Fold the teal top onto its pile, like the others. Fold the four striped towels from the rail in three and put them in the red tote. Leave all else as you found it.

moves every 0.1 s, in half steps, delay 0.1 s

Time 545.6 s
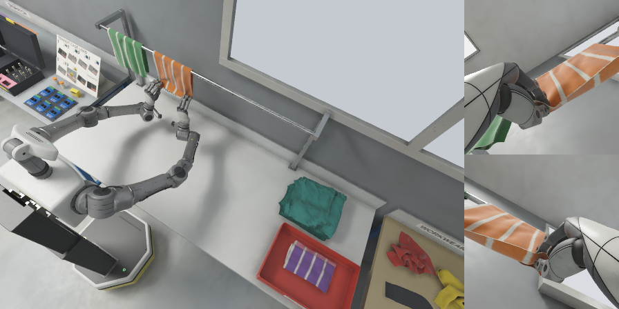C557 R467771517531453583476412459000t519550631i526561635m506560634r489556632e459801402 L425773542556453568523588541000t519450631i524439635m506443633r488444631e326795489

Rt504531482 Lt504469482i497525489
Rt504531481m500489495 Lt504469482r500501500
Rt504531481i496474487 Lt504469482m500510496r500501500
Rt504531481 Lt504468481
R495498496t504531481 Lt504468481i494524488r500501500
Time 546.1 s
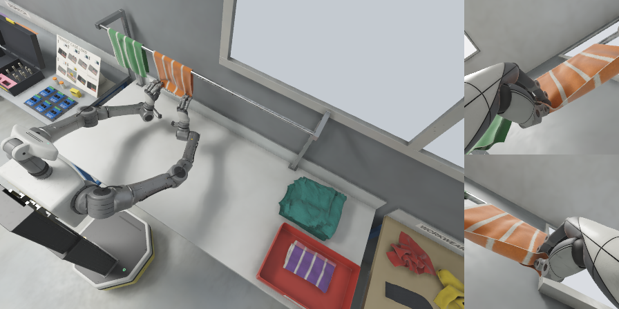C557 R467771517532453582476412459000t519551631i525562636m507559634r489555632e459801402 L425773542556453568524588541000t519450631i526440636m506443634r488445631e326795489

Rt504531481 Lt504468481m499510495r500501500
Rt504531481 Lt504468481
Rt504531481 Lt504468481
Rt504531481 Lt504468481
Rt504531481 Lt504468481
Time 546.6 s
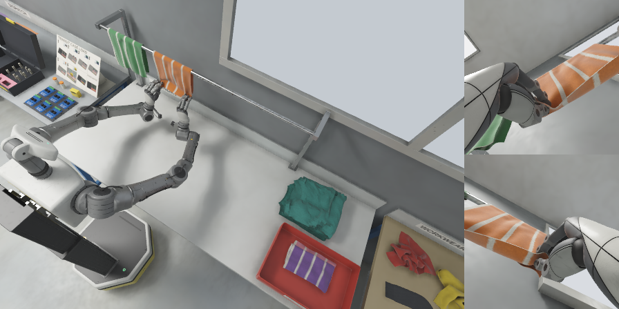C557 R466771517532453582476412459000t519551631i525562636m507559634r489555632e459801401 L425773542556453568524588541000t519450631i526440636m505443634r488446631e326795489

Rt504531481 Lt504468481
Rt504531481 Lt504468481
Rt504531481 Lt504468481 B499500500
Rt504531481 Lt504468481m501511495 B493500500
R496496498t504531481 Lt504468481 B481500501
Rt504531481 Lt504468481i494525488 B466500502
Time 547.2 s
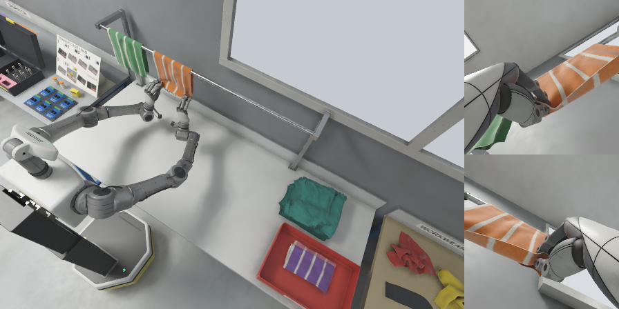C557 R466771516532453583476412459000t519551631i525562636m507559634r489555632e458801400 L425773542556453568524588541000t519450632i526440636m505443634r488446631e326795488

Rt504531481 Lt504468481r500501500 B454500503
R493490488t504531481 Lt504468481 B445499503
Rt504531481 Lt504467480 B440499504
Rt504531481 Lt504467480 B438499504
Rt504531481 Lt504467480 B440499503
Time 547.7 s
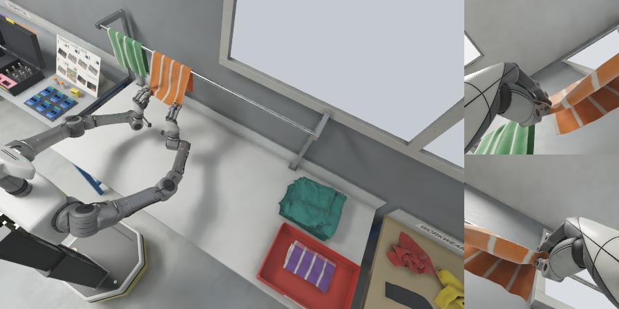C557 R451770495531453583477412459000t519551631i525562636m507559634r489555632e446801380 L410772521555453569523588541000t519450632i527440636m506443634r488447631e311795467

Rt504531481 Lt504467480 B446499503
Rt504531481 Lt504467480 B454500503
Rt504531481 Lt504467480 B466500502
Rt504531481 Lt504467480 B480500501
Rt504531481 Lt504467480
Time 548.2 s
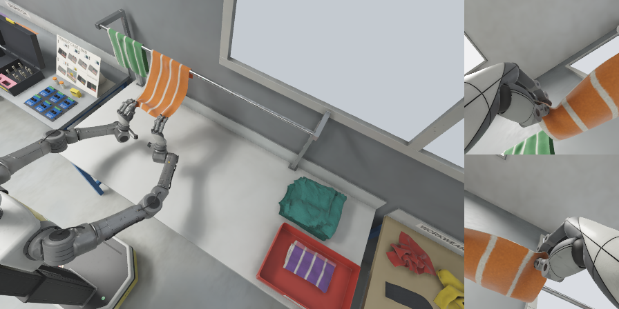C557 R436770474530453583477412458000t519551631i525562636m507559634r489555632e432801359 L395772498555453569523588542000t519450632i527440636m506443634r488447631e298795443

Rt504531481 Lt504467480
Rt504531481 Lt504467480
Rt504531481 Lt504467480
Rt504531481 Lt504467480
Rt504531481 Lt504467480
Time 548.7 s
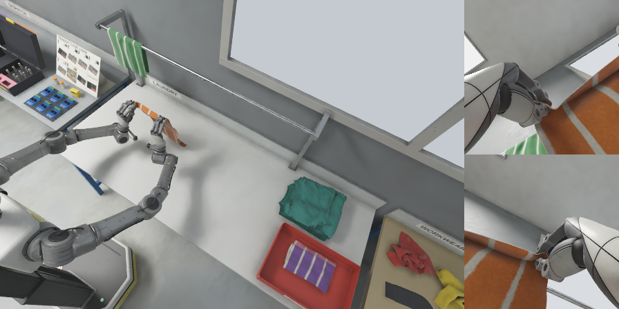C557 R436771473530453583477412459000t519551631i525562636m507559634r489555632e431801358 L395773498555453570523588541000t519450632i527440636m506443634r488447631e297795442

Rt504531481 Lt504467480
Rt504531481 Lt504467480
Rt504531481 Lt504467480
Rt504531481 Lt504467480
Rt504531481 Lt504467480
